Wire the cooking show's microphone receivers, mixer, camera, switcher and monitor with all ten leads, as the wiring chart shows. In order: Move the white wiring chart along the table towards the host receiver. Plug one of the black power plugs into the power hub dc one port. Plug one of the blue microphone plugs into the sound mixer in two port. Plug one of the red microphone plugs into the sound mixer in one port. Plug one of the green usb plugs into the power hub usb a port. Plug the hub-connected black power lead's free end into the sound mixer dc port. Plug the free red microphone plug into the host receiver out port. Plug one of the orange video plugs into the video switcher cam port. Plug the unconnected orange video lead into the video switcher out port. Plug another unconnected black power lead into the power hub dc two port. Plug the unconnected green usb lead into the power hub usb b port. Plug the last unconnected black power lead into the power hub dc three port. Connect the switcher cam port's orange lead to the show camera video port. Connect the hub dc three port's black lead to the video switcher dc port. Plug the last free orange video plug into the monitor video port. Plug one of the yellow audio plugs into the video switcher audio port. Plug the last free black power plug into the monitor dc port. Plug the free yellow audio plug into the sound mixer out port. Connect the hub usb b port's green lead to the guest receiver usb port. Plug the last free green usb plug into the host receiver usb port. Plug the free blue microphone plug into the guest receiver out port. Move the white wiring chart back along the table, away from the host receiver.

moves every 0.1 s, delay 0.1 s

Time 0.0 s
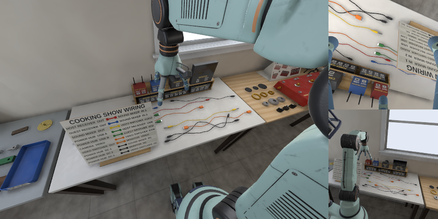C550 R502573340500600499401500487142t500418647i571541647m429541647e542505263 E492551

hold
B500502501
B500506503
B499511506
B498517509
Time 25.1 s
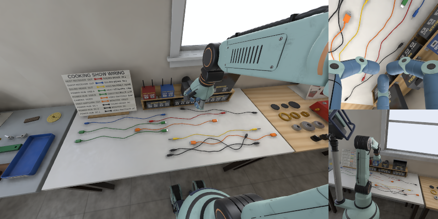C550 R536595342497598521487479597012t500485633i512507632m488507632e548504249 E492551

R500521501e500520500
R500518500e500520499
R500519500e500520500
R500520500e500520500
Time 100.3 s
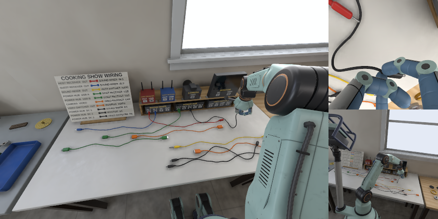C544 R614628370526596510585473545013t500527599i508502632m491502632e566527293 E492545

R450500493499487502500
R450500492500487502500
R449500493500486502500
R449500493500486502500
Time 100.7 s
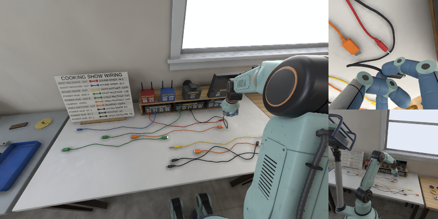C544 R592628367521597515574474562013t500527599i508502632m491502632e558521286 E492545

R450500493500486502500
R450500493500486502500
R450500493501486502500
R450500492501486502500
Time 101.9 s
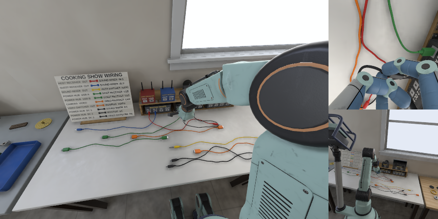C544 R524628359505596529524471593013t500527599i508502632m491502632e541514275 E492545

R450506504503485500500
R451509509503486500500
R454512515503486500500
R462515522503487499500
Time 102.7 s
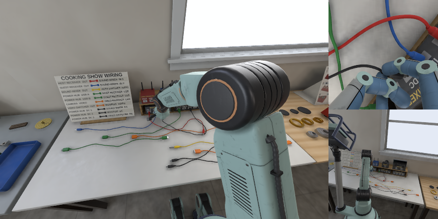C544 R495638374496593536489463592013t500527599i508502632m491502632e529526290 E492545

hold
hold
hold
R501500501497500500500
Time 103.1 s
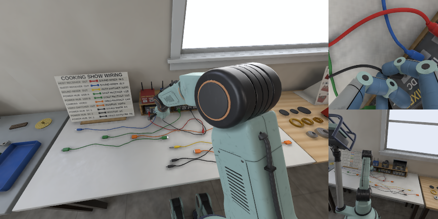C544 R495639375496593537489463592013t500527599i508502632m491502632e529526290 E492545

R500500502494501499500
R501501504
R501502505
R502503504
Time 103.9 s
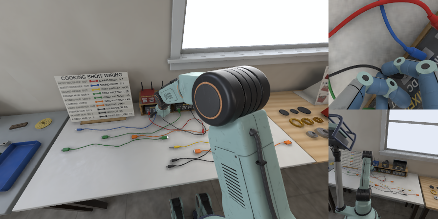C544 R496640378497595532489468594013t500527599i508501632m491502632e528529294 E492545

hold
hold
hold
R499500504501500501500
R499500507502500501500
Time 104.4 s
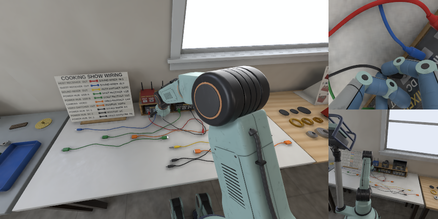C544 R496640378497595532489468594013t500527599i508501631m491501631e528529294 E492545

R499500508502499500500
R498499509503499500500
R498499510
R498500511503500501500t500500499
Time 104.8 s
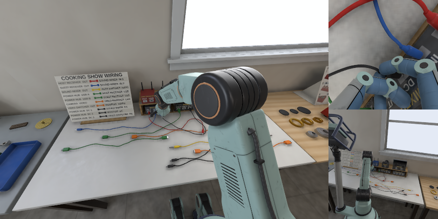C544 R496640380496594535488465593014t500527599i508496630m491497630e528530295 E492545

R498500512503499501500i493505498
R498499512503499501500m508505499
R498499511t500500501
Rm507507499
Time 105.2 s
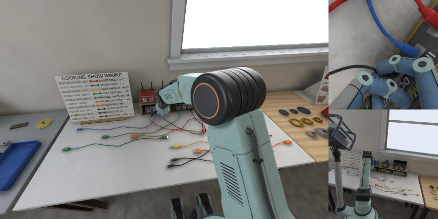C544 R495639383495592538488461591017t500527598i509493628m492494628e528530295 E492545

R499501503t500501502
R500501498
R501501494
R501501493
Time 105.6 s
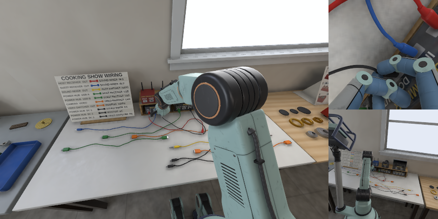C544 R495639381495592539488461591015t500528600i509497629m492497629e528529293 E492545

R500501495
Rt500499498m507500496
Ri492499496
Rt500499499i493500496m507500496
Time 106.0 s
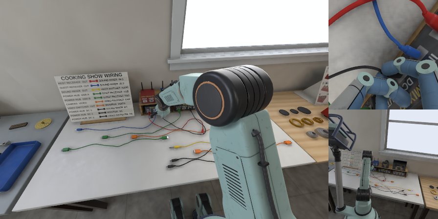C544 R495640379495592539488461591014t500528599i508501631m491502631e528528293 E492545

Rt500490514i501504501m500504501
R501500498t500464531i507508501m494508501
R501500496t500460530i508509501m493509501
R501499496t500468519i507508501m492507501
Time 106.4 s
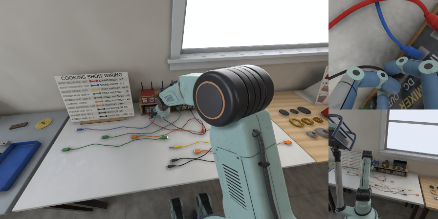C544 R496640379495592539488461591004t500500625i513507632m487508632e529528292 E492545

R500497496t500482508i504504501m497502501
R501490495499496498500t500488505i500499500m500498500
R502482492498491497500i498497500
R503481488496486496500t500498501
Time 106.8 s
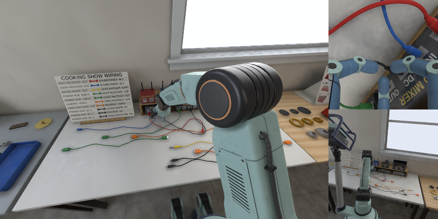C544 R496635376494593537481463591021t500480634i516510633m485509633e530525289 E492545

R504485484496484496500t500503499
R507489484496483496500m501500500
R511491486496483496500
R515493490495483496500
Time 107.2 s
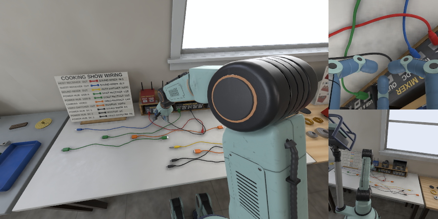C544 R499630369491595530457469585017t500483633i515508633m486508633e533521284 E492545

R519495493495483496500
R521496495496482497500
R522497496497482497500
R522499496497483497500
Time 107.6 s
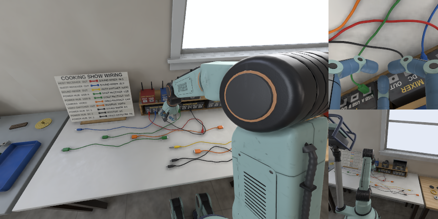C544 R508628366489597522434477572017t500483633i514508633m486508633e537519283 E492545

R522500495496483498500
R522500495496483498500
R522499496497482498500
R522500496497482499500
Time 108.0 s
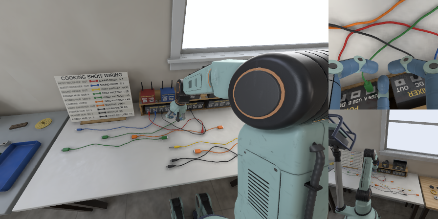C544 R517628364487598513417482553017t500483633i514508633m486508633e541519283 E492545

R522500496497483499500
R522500496497483499500
R521500496497482500500
R521500496497482500500
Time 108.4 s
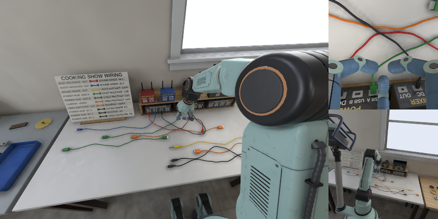C544 R527628362484599505406483529017t500483633i514508633m486508633e544519285 E492545

R522501495497482500500
R522501495497482501500
R521500496498483502500
R522500496498483502500
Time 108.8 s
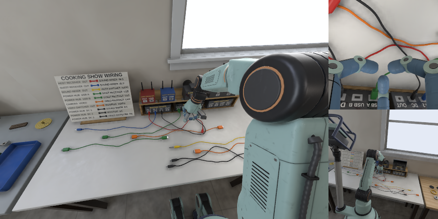C544 R536628359482598497402482504017t500483633i514508633m486508633e548520286 E492545

R522500496498482502500
R521501496498482502500
R520501496498483502500
R521501495498483503500
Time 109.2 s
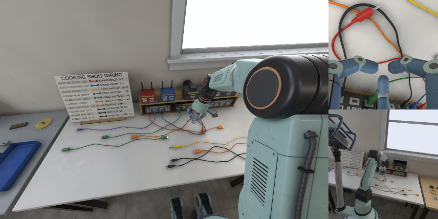C544 R546628357480597489405478478017t500483633i514508633m486508633e551522289 E492545

R521502495498483504500
R520503496498483504500
R519505496498483504500
R518507496498482504500
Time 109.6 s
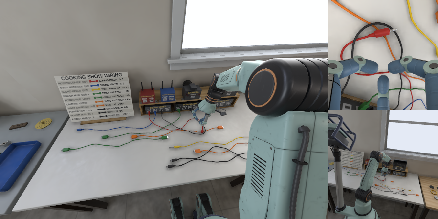C544 R554629355477596481416471455017t500483633i514508633m486508633e555525292 E492545

R518510497498483505500
R516515497499483505500
R512519497499484505500
R507520498499486505500
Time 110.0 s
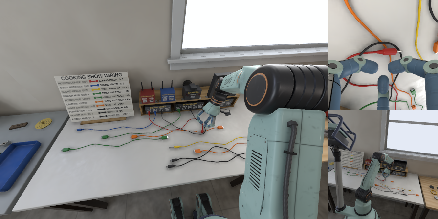C544 R561635353476593473433464436017t500483633i514508633m486508633e559530298 E492545

R504519500499490504500
R502512500500495502500
hold
hold
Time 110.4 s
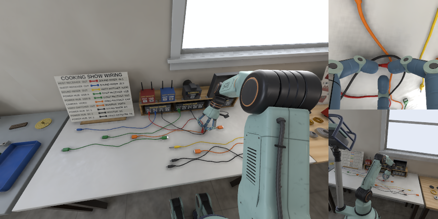C544 R562640353475592470441461430017t500483633i514508633m486508633e560534301 E492545

hold
Rt500508503
Rt500509504
Rt500514495
Rt500517490
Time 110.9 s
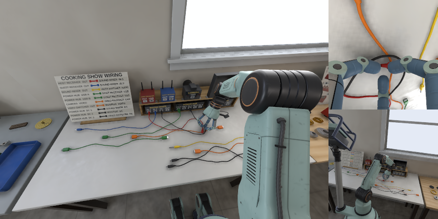C544 R562640353475592470441461430012t500490636i514508633m486508633e560534301 E492545

Rt500517489
Rt500515488
Rt500514487
Rt500513486
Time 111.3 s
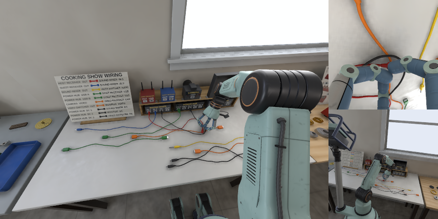C544 R562640353475592470440461430013t500510622i514508633m486508633e560534301 E492545

Rt500512485
Rt500511486
Rt500507490
hold
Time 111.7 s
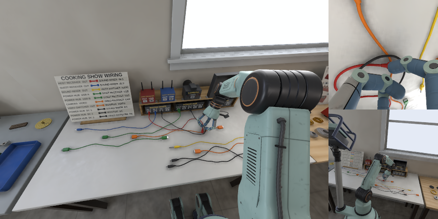C544 R562640353475592470440461430023t500526604i514508633m486508633e560534301 E492545

R500500500500499500500
R499501500500498500500
R498502499500497500500
R498502499500497500500t500500501
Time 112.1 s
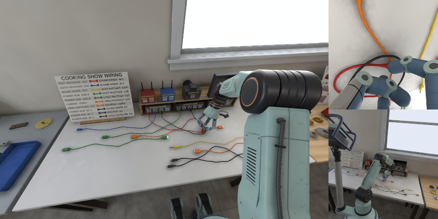C544 R562641353475592470442461428024t500528601i514508633m486508633e560534301 E492545

R498502499500497500500t500501501
R498503499500497500500
R498503499500497500500t500500498
R498503500500498500500
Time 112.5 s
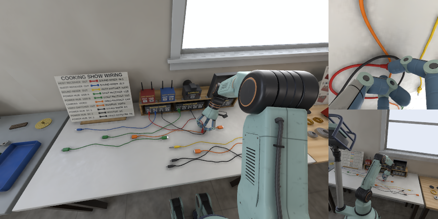C544 R561642352477592469445461426025t500528602i514508633m486508633e559534302 E492545

R499504500t500499498
R500505500
R500505500
R500504500t500500501
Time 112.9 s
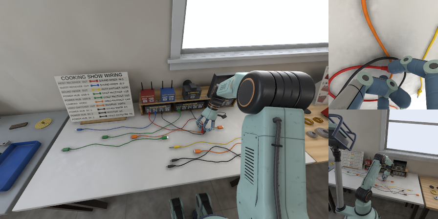C544 R561643352477592468446461425024t500528599i514508633m486508633e559535303 E492545

R500504500
Rt500501502
Rt500501502
hold
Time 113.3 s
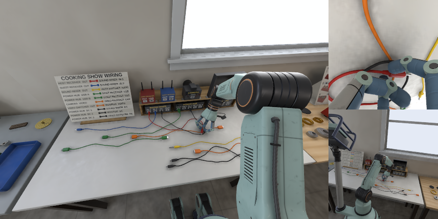C544 R561645352477592468446461425024t500528601i514508633m486508633e559536303 E492545

Rt500499498
Ri494497501m506496501
Ri493496499m507496499
Ri491495496m509495496
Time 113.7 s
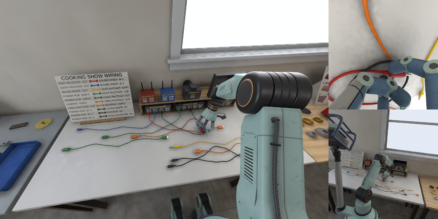C544 R561645352477592468446461425021t500528600i513507634m488507633e559536303 E492545

Ri489494492m510494492
Rt500500501m511495492
Ri493498495m508498494
Rt500501502i494500497
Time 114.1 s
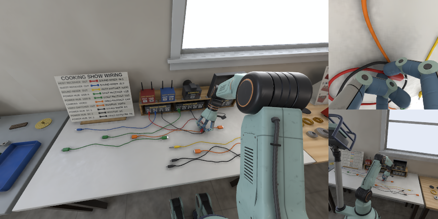C544 R561645352477592468446461425014t500527600i509503631m492502630e559536303 E492545

Rt500501502m507500496
hold
hold
R492492498500504498500
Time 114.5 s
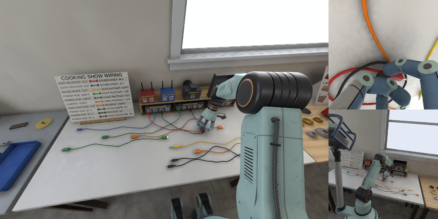C544 R561645352477592468446461425014t500528602i509503631m492502631e559536303 E492545

R484484495501510496500
R479483495501514495500
R476487495501516494500
R474491496501518494500
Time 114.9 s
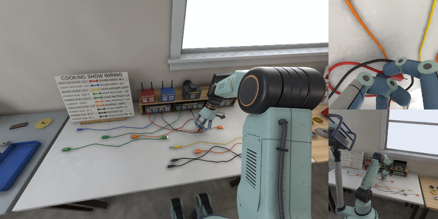C544 R554639351479594473433466435015t500529602i509503631m492502631e554529297 E492545

R474493496502518495500
R474492497502518495500
R474491497501517496500
R475491498501517496500
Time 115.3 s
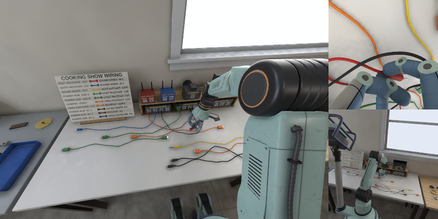C544 R542636349481596481415474455015t500528602i509503631m492502631e549523290 E492545

R476489500502518496500
R477487501502518497500
R478485502502518497500
R477486504503518497500
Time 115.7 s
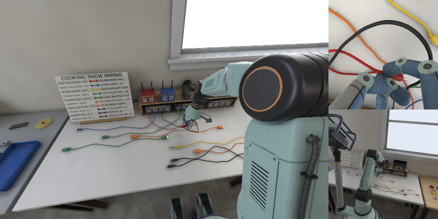C544 R532631350482598488404480479015t500529602i509503631m492502631e546519284 E492545

R476488504503518498500
R476490504502518498500
R475491504502518499500
R474492505503519499500
